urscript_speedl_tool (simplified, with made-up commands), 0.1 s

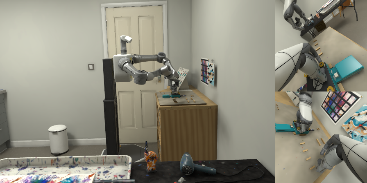R 334 413 2233, 0 100 0, 83 0 56, 6, tips 17 35 122, 18 67 124, 7 47 80, -10 44 71. L 354 496 2449, -1 100 2, 2 -2 100, 10, tips 17 -32 122, 18 -70 124, 7 -47 80, -11 -44 71. Base. Camera 1437, -1 18 98, 100 4 0

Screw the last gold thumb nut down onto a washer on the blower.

right: speedl(in_tool([0.000, 0.000, 0.000, 0.00, 0.00, 0.00]), a=5)
right: rq_move(240)
right: set_thumb([0.000, 0.000, 0.000])
right: set_index([0.000, 0.000, 0.000])
right: set_middle([0.000, 0.000, 0.000])
right: set_ring([0.000, 0.000, 0.000])
left: speedl(in_tool([0.021, -0.004, -0.006, -0.01, 0.09, -1.81]), a=5)
left: rq_move(230)
left: set_thumb([0.000, 0.000, 0.000])
left: set_index([0.000, 0.000, 0.000])
left: set_middle([0.000, 0.000, 0.000])
left: set_ring([0.000, 0.000, 0.000])
set_base([0.000, 0.000, -0.01])
